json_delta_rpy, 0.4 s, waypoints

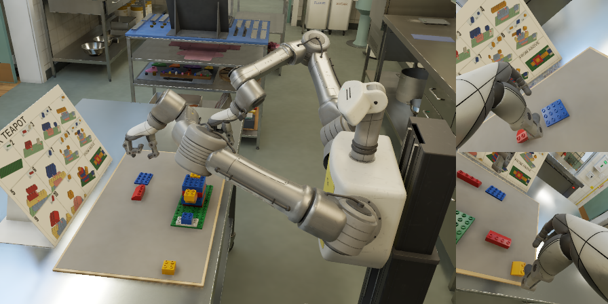R 501 -293 944, 0 0 -100, 99 -15 0, 23, tips 15 23 122, 17 78 123, 7 47 80, -11 43 71. L 730 -136 951, -1 1 -100, -100 -7 1, 25, tips 15 -22 122, 17 -79 124, 7 -47 81, -11 -44 72. Base. Camera 242 1045 1702, 14 -85 -50, -98 -18 3

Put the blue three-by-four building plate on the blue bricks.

{"right": {"position": {"x": -2.4, "y": -14.9, "z": -38.1}, "rotation": {"roll": 0.3, "pitch": 0.0, "yaw": 16.0}, "thumb": {"thumb_x": -0.6, "thumb_y": -0.7, "thumb_z": 0.0}, "index": {"index_x": -0.3, "index_y": 0.0, "index_z": -0.1}, "middle": {"middle_x": 0.0, "middle_y": 0.0, "middle_z": -0.5}, "ring": {"ring_x": 0.0, "ring_y": -0.2, "ring_z": -0.6}}, "left": {"position": {"x": 4.0, "y": -9.5, "z": -46.2}, "rotation": {"roll": -0.5, "pitch": -0.9, "yaw": 0.0}, "thumb": {"thumb_x": -0.3, "thumb_y": -0.1, "thumb_z": 0.0}, "index": {"index_x": -0.6, "index_y": -0.7, "index_z": 0.4}, "middle": {"middle_x": 0.0, "middle_y": 0.2, "middle_z": -0.7}, "ring": {"ring_x": 0.0, "ring_y": -0.7, "ring_z": -0.5}}}
